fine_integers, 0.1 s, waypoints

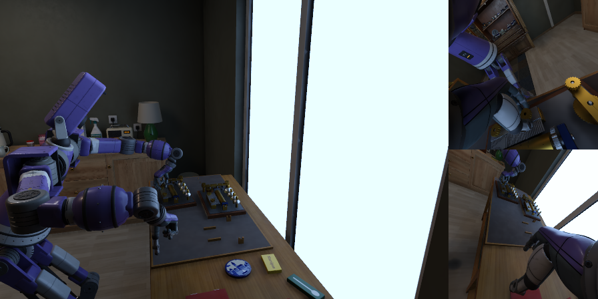R 471 -430 205, 0 0 -100, 54 84 0, 47, tips 15 4 124, 15 89 126, 7 43 74, -10 40 66. L 494 338 86, 3 -1 -100, 97 23 2, 21, tips 17 -25 125, 24 -62 126, 6 -60 125, -11 -43 56. Base. Camera 454 -1262 748, 25 93 -27, 97 -26 0
47071,-43034,20548,8843,30102,-40,4731,1497,398,12430,1514,8934,12560,653,4325,7407,-993,4020,6572,49379,33793,8614,19300,24434,93,2130,1664,-2473,12479,2448,-6187,12574,643,-6019,12477,-1071,-4276,5575,0,0,0

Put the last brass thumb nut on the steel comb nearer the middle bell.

47064,-42981,20576,8843,30102,-43,4634,1492,463,12424,1516,8952,12559,655,4326,7418,-997,4061,6484,49349,33847,8527,16067,26682,147,2736,1664,-2073,12479,2448,-6587,12574,643,-6419,12477,-1073,-4279,5568,34,0,3
